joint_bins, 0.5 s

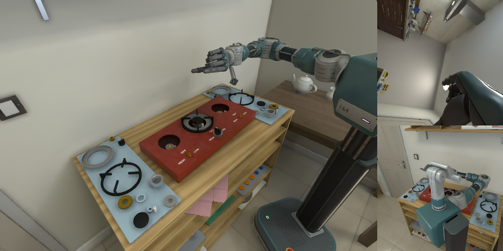R joints 69 84 -61 119 7 4 13, 574 -226 1312, 99 7 -8, -4 94 34, 72, tips 15 -12 123, 15 105 124, 6 44 74, -10 40 66, -21 39 60. Torso joints 774. Base. Camera 783 360 1558, -21 -76 -61, -96 29 -4

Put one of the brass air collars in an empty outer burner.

121 175 119 125 251 38 228 191 128 128 128 128 128 128 128 128 128 128 128 128 128 128 128 126 128 128 128
